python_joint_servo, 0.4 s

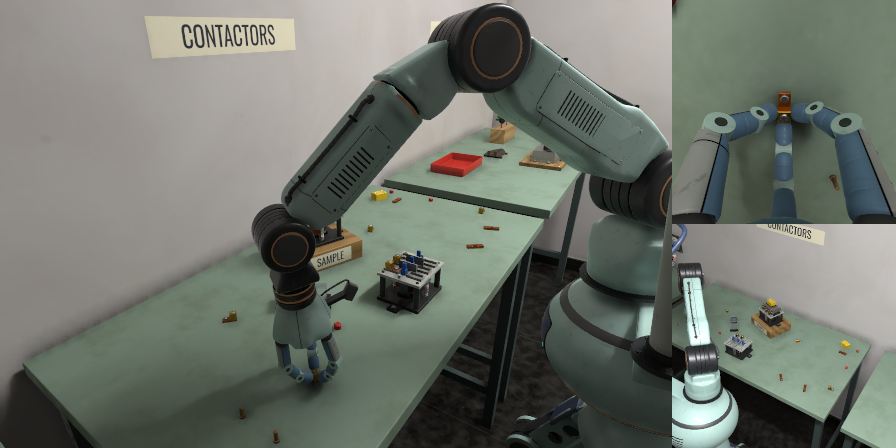R joints -49 46 85 -10 52 -71, 349 407 21, -4 -13 -99, -61 79 -7, 13, tips 0 -16 147, 14 9 147, -9 5 147. Torso joints 286. Base. Camera 3 807 512, 54 -74 -41, -81 -58 -3
arm.servo_j([-0.856, 0.802, 1.481, -0.183, 0.911, -1.244])
arm.gripper.move(0.013)
arm.move_thumb(0.000, -0.016, 0.147)
arm.move_index(0.014, 0.009, 0.147)
arm.move_middle(-0.009, 0.005, 0.147)
torso.move(0.286)
base.move(0.000, 0.000, 0.000)

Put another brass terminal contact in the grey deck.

arm.gripper.move(0.000)
arm.move_thumb(0.000, -0.011, 0.144)
arm.move_index(0.008, 0.005, 0.144)
arm.move_middle(-0.002, 0.001, 0.143)
